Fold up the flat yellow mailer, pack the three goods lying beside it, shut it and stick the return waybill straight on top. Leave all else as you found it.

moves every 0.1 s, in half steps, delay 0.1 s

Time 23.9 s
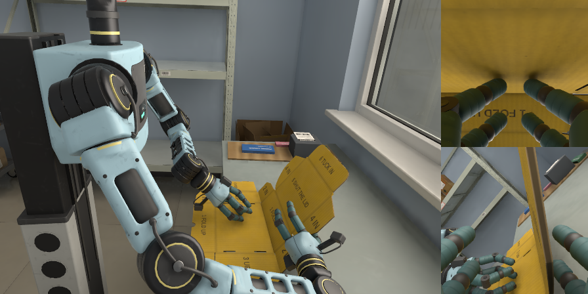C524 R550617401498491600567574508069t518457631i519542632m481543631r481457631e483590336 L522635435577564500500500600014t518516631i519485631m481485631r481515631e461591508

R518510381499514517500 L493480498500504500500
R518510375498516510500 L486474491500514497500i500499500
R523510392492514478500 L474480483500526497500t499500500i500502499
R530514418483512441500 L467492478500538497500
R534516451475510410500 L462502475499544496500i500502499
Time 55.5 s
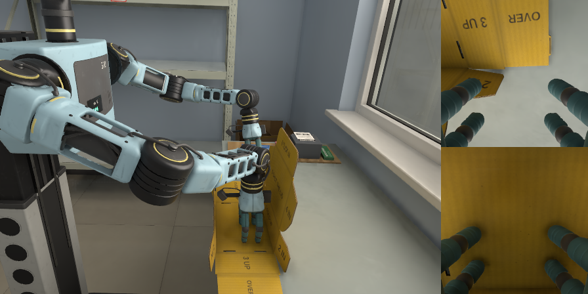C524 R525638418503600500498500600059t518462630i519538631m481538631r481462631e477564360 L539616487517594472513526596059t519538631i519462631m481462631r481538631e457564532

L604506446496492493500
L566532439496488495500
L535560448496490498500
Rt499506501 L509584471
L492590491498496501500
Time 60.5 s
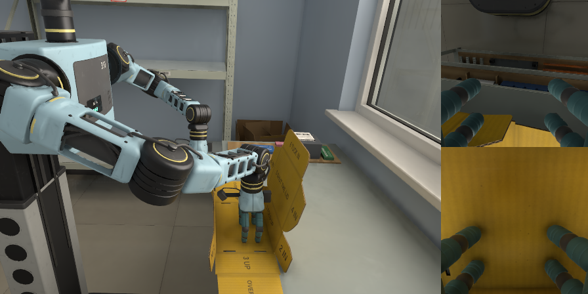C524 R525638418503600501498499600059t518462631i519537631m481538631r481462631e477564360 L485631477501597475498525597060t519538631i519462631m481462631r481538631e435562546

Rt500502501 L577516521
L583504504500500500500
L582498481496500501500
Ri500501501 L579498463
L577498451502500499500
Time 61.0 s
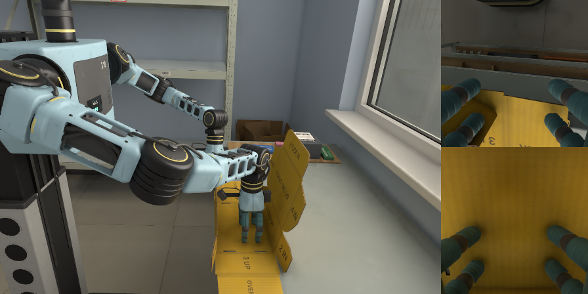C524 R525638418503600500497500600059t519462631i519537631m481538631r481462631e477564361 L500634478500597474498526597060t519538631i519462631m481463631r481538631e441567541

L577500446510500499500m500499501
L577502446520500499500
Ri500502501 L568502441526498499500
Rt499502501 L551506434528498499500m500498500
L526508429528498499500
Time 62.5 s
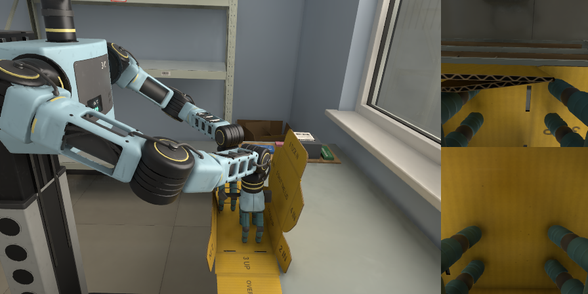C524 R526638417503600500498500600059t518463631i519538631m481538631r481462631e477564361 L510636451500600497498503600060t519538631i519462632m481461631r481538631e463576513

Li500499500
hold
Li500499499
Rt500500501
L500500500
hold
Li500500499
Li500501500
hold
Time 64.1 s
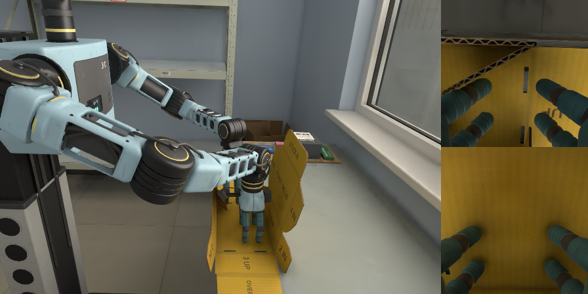C524 R526638418503600499498501600059t519462632i519538631m481538631r481462631e477564361 L515631453505599488498512599039t519527631i519472631m481472631r481527631e462575517

L520412517527498500500t500469486i500544475m500544474r500456474
L509436511527498503500t500509504i500487505m500487505r500513505
Lt500516506i500477509m500481507r500520507
hold
hold
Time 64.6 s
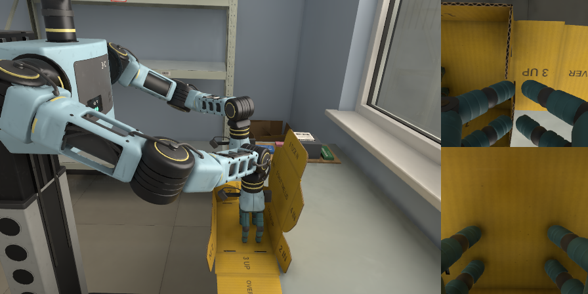C524 R526638418503600499498501600059t519462631i519538631m481538631r481462631e477564361 L519616457506600499498501600015t519518629i519487628m481486629r481514629e468568516

Rt499499500 Lt500502501
Ri500504502 Li500499500r500501500
hold
L503516497501502504500t500495500i500505500m500505500r500496500
L505544496501502510500
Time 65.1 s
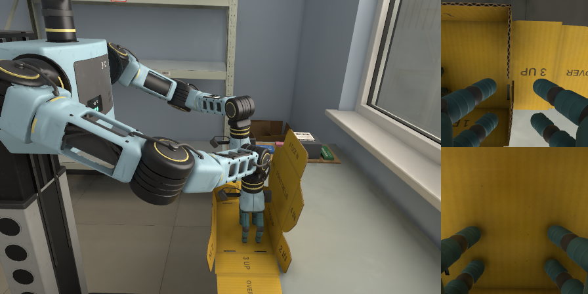C524 R525638418503600500498500600059t518462631i519538631m481538631r481462631e477564361 L519616457506600500498500600032t519524631i519476631m481476631r481524631e468568515

L508570493499502514500t500494500r500496500
Rt500499501 L509584492499502517500t500495500i500504500m500505500r500496500
L509580492499502514500t500495500i500504500m500505500r500496500
L506568495501502510500t500495500i500504500m500505500r500496500
Ri500505501 L503548497t500495500i500504500m500505500r500496500
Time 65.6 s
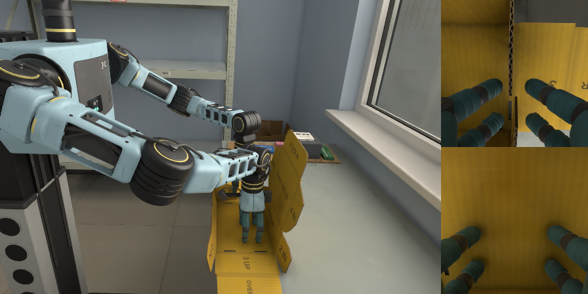C524 R526638418503600501498499600059t519462631i519537631m481538631r481462631e477564361 L520628456496600500499500600018t519516631i519482631m481483631r481518631e469571510

Lt500495500i500504500m500505500r500496500
L500512500t500495500i500504500m500505500r500496500
Rt499498501 Lt500495500i500504500m500505500r500496500
Lt500495500i500504500m500505500r500496500
L502500499t500496500i500504500m500505500r500496500
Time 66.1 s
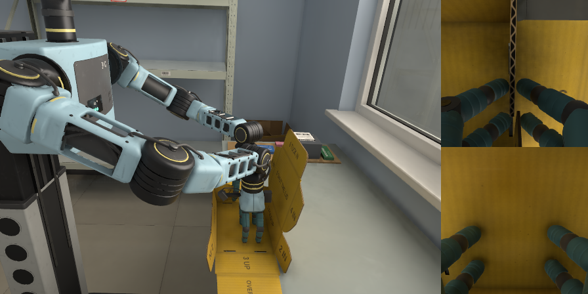C524 R526638418503600501498500600059t519462631i519538631m481538631r481462631e477564361 L521635456494600500500500600004t519508631i519488631m481490631r481513631e468573508

Li500504500m500504500r500496500
Lt500500499i500499500m500503500r500498500
Lt500493497i500508496m500508496r500492497
Lt500488494i500517492m500515491r500484492
Ri500506500 Lt500484492i500523488m500521487r500478488
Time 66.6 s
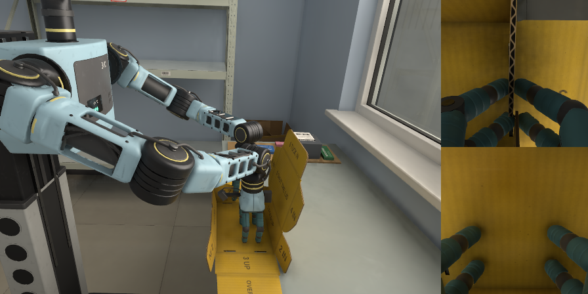C524 R526638418503600500498500600059t519462631i519538631m481538631r481462631e477564361 L521635456494600500500500600000t519505631i519490631m481494631r481510631e468573508

Lt500486492
Lr500480489
Lm500519489
Ri500506501 L500502497t500487493
L501508489499500493500
L500514479499500487500
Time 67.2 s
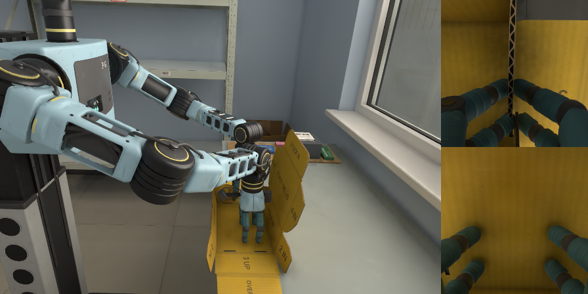C524 R526638418503600500498500600059t519462631i519538631m481538631r481462631e477564361 L521635456494600500500500600000t519504630i519491631m481495630r481509630e468573508

L499522474500500484500
Rt499497501 L500528476500500484500
L500532484
Ri500506502 L501532492500500494500
L502524499
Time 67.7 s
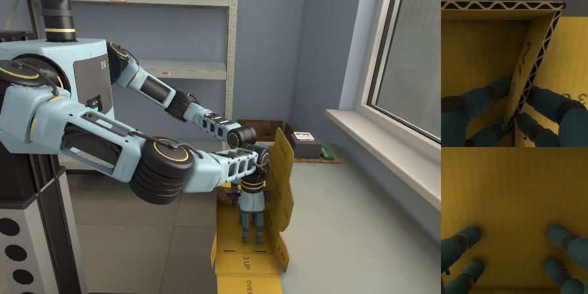C524 R525638418503600500498500600059t518463631i519538631m481538631r481462631e477564361 L520638452504600500500500600000t518504630i519491631m481495630r481508630e467575507

hold
Rt500497501
hold
hold
R500510497t500494501i500509501m500502500r500498500
R500490497i500509500
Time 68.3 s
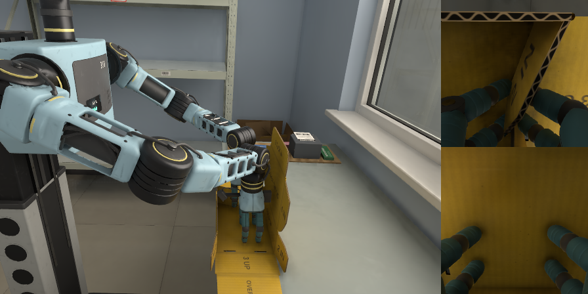C524 R525638418503600500498500600059t518462631i519538631m481538631r481462631e477564361 L520638451504600500500500600000t518505630i519491630m481495630r481508630e467575507

R500462494500502497500t500493500i500509500m500502500
R502434487505504496500
R496414459515502492500t500501499i500497499
R488412423525500492500t500503499i500495499e471470366
R486424387529496491500i500495499e450468342
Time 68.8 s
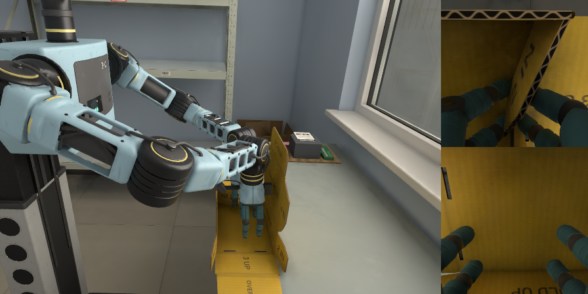C524 R525629415505600502500498600073t518456632i519546632m481540631r481460631e477561354 L520638451503600500500500600000t518505630i519491630m481495630r481508630e467575507

R492440366529494491500t500502500i500497500
R506464354523492490500
R519480348516490491500
R533492346513490491500
R549496356511488491500
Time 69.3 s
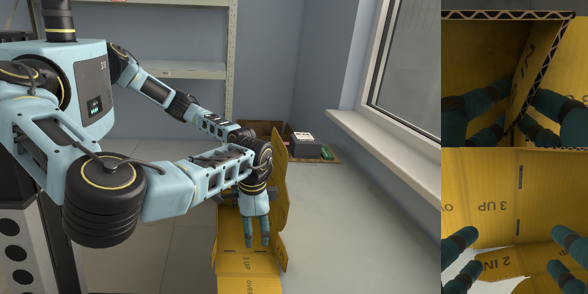C524 R525617389513597521494479598064t518460631i519541631m481540631r481460631e464556324 L520638451503600500500500600000t518505630i519491630m481495630r481508630e467575507

R585498394508488491500
R619498441504488489500
R640498490502492487500
R634502523499498487500e579500596
R596516549498508489500
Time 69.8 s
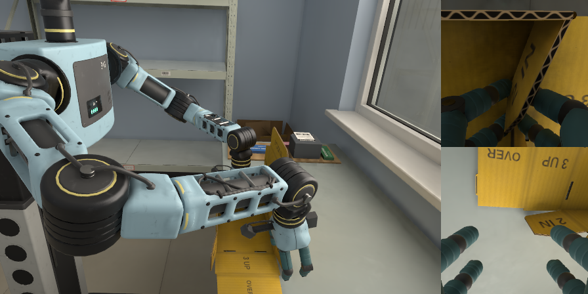C524 R543616369517594529484474595064t518460631i519540631m481540631r481460631e464555324 L520638451503600500500500600000t518505630i519492630m481495630r481508630e467575507

R552534563495516488500
R519562552
R502580530499510496500
R480580501500506506500
R460564482499508514500
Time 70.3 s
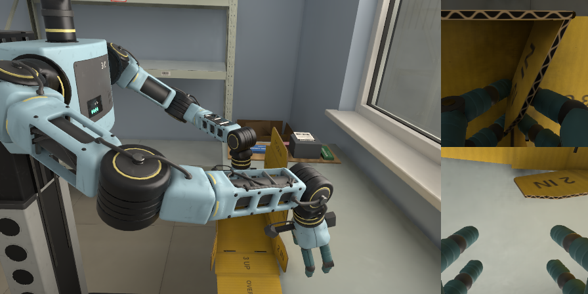C524 R555624378525593526489476596064t518460631i519540631m481540631r481460631e472558337 L520638451503600500500500600000t518505630i519492630m481495630r481508630e467575507

R438540477498508523500
R426522482500506527500
R421512500501502526500
R421508522504500520500
R425506542502500514500e481498472
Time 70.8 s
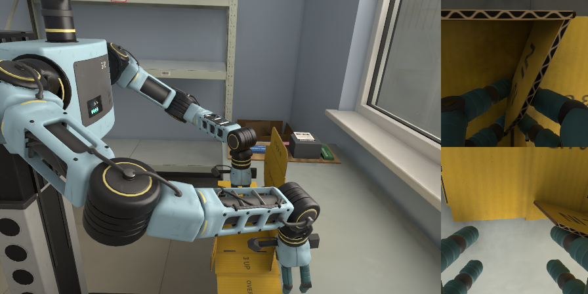C524 R543633375513596525497475597064t518460631i519540631m481540631r481460631e468562332 L520638451503600500500500600000t518505630i519492630m481495630r481508630e467575507

R427506553497500508500
R427506556487500503500
R428508557480500501500
R440510563474500501500
R459510568472502501500
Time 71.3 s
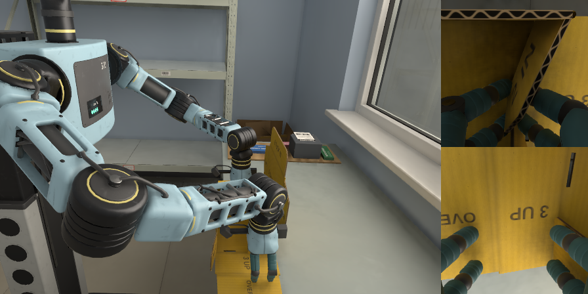C524 R527634384508598520499480598064t518460631i519540631m481540631r481460631e464561328 L520638451503600500500500600000t518505630i519492630m481495630r481508630e467575507

R488510574474502501500
R511508573479502500500m500501500
R530506564486500502500
R536504551493500501500
R540504537
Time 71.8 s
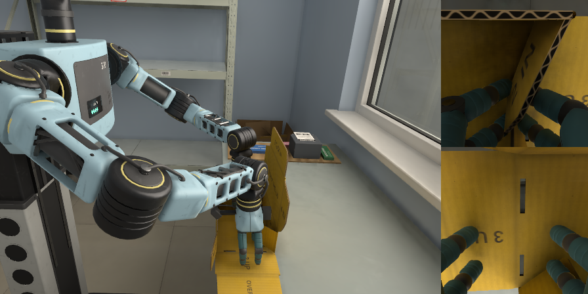C524 R523636398507600504500496600064t518460631i519540631m481540631r481460631e471563340 L520638451503600500500500600000t518505630i519492630m481495630r481508630e467575507

R537502524
R526502515m500501500
hold
Rm500502500
R501500502
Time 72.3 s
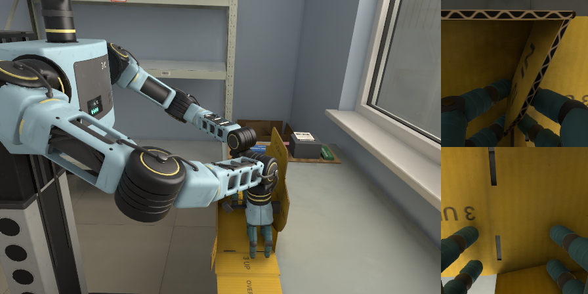C524 R530637403507600503500497600064t518460631i519540631m481540631r481460631e475563349 L520638451503600500500500600000t518505630i519492630m481495630r481508630e467575507

hold
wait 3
R506502500
hold
R506502500
hold
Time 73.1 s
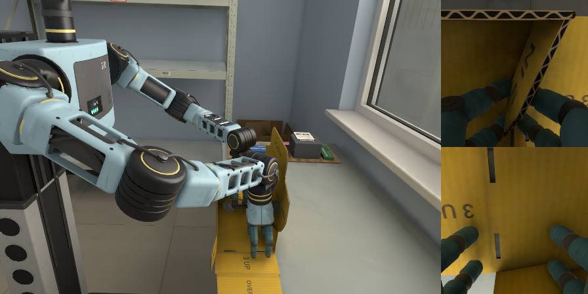C524 R530636403507600503500497600064t518460631i519540631m481541631r481460631e475563349 L520638451503600500500500600000t518505630i519492630m481495630r481508630e467575507

Rm500500501
hold
Rm500499500
R495498497503500500500t500501500i500498500r500502500
R475482490516498500500t500508499i500488499m500489499r500512499
R455462479527498500500t500516498i500476496m500476496r500524496
R442436463530498501500t501500500i500501500m500499500r500499500e454480389
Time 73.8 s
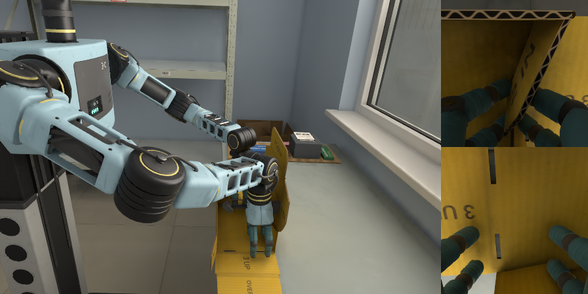C524 R529636403507600505500495600059t518462631i519537631m481539631r481463631e474563347 L520638451503600500500500600000t518505630i519491630m481495630r481508630e467575507

R445420447525498502500t500494501m500507501e449468390
R464414422518498503500m500512501e447458397
R474422406513498502500
R453444413510500505500r500497500
R422468432505500506500m500501500
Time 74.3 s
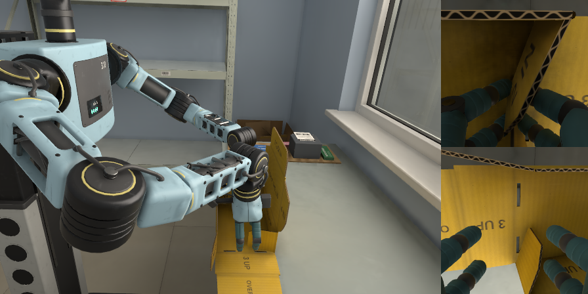C524 R520620391507597522498478598058t518462631i519537631m481537631r481463631e464557325 L520638451503600500500500600000t518505630i519492630m481495630r481508630e467575507

R394488457502500509500
R380498472501500510500
R375502482501498510500
R381510485501498510500
R404532488
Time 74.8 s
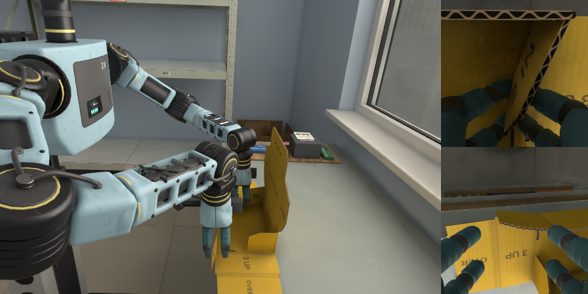C524 R499616381504597524500476597059t518462631i519538631m481538631r481462631e448553310 L520638451503600500500500600000t518505630i519492630m481495630r481508630e467575507

R435558490500500506500
R469582495
R499586493
R530570482e515518514
R556546470
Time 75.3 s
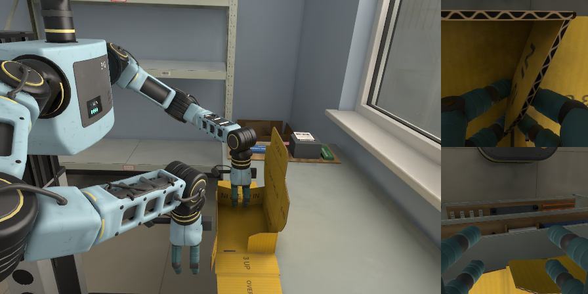C524 R486628379501597525500475597059t518462631i519538631m481538631r481462631e442554307 L520638451503600500500500600000t518505630i519492630m481495630r481508630e467575507

R574524472
R582514484500500500500
R583508507503500500500
R582506527504500499500
R578506544502500499500
